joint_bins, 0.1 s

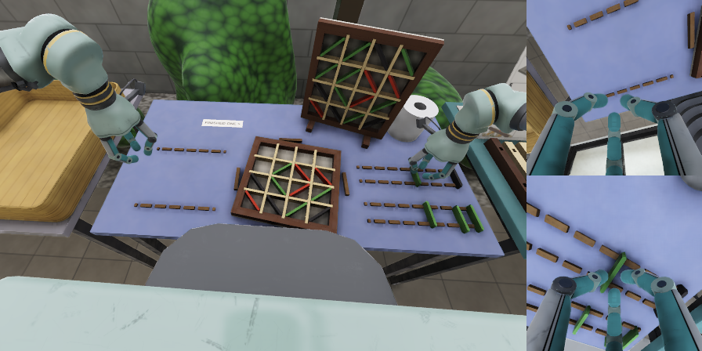R joints 90 58 -114 81 -108 78 -90, 505 -443 39, 0 0 -100, 1 -100 0, 21, tips 0 -18 147, 16 9 147, -16 9 147. L joints 98 65 -99 119 -121 106 -58, 414 327 176, 0 0 -100, 21 -98 0, 21, tips 0 18 147, 17 -9 147, -16 -9 147. Torso joints 378. Base. Camera 95 5 599, 54 4 -84, 7 -100 0

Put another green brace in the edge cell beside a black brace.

126 127 128 127 128 126 128 37 128 128 128 128 128 128 128 128 128 128 128 128 128 128 128 128 37 128 128 128 128 128 128 128 128 128 128 128 128 128
